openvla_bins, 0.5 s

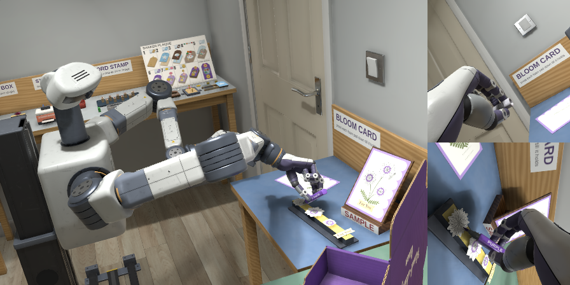R 281 151 1325, 39 89 -25, 88 -28 37, 10, tips 15 34 125, 25 59 125, 6 58 125, -10 43 56, -22 42 51. L 94 24 1564, 88 29 38, -38 90 20, 9, tips 16 -33 125, 21 -56 126, 4 -57 125, -12 -50 122, -27 -52 110. Base. Camera 757, -13 -92 -38

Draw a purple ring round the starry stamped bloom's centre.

131 124 138 128 128 128 0 128 128 128 128 128 128 128 128 128 128 128 128 128 128 128 128 128 128 128 128 128 0 128 128 128 128 128 128 128 128 128 128 128 128 128 128 128 128 128 128
